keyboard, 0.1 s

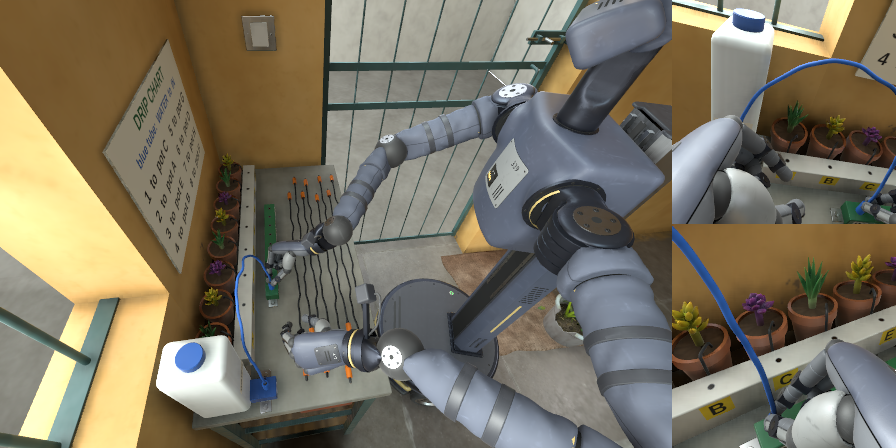R -127 691 405, -36 76 -54, -84 -2 54, 0, tips 17 37 124, 17 53 126, 7 44 67, -10 40 60, -21 40 54. L -42 578 242, -35 65 67, 89 0 46, 9, tips 15 -30 124, 16 -64 125, 6 -44 74, -10 -41 66, -22 -39 59. Base. Camera 751, 4 75 66, 100 -6 0

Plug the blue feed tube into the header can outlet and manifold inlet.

R> r1 L> x1
